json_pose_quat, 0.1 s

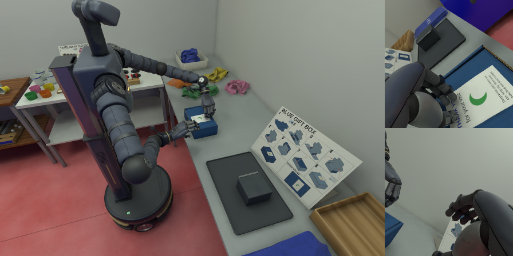R 408 -198 170, 77 21 -61, 59 12 80, 60, tips 15 9 124, 21 84 125, 4 84 125, -12 84 122, -27 87 109. L 553 -7 98, 0 -20 -98, 5 98 -20, 12, tips 9 -32 125, 21 -58 126, 4 -59 126, -12 -59 121, -28 -61 109. Base. Camera 216 -945 867, 19 73 -66, 96 -27 -2
{"right": {"position": [0.408, -0.198, 0.170], "rotation": [0.261, 0.558, 0.701, 0.360], "gripper": 0.060, "thumb": [0.015, 0.009, 0.124], "index": [0.021, 0.084, 0.125], "middle": [0.004, 0.084, 0.125], "ring": [-0.012, 0.084, 0.122], "little": [-0.027, 0.087, 0.109]}, "left": {"position": [0.553, -0.007, 0.098], "rotation": [0.002, 0.025, 0.994, -0.102], "gripper": 0.012, "thumb": [0.009, -0.032, 0.125], "index": [0.021, -0.058, 0.126], "middle": [0.004, -0.059, 0.126], "ring": [-0.012, -0.059, 0.121], "little": [-0.028, -0.061, 0.109]}, "base": [0.000, 0.000, 0.000]}

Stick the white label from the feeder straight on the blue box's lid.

{"right": {"position": [0.409, -0.202, 0.170], "rotation": [0.260, 0.559, 0.701, 0.360], "ring": [-0.012, 0.085, 0.122], "little": [-0.027, 0.086, 0.109]}, "left": {"position": [0.545, -0.007, 0.096], "rotation": [-0.003, 0.025, 0.994, -0.102], "gripper": 0.014, "thumb": [0.016, -0.029, 0.126]}}
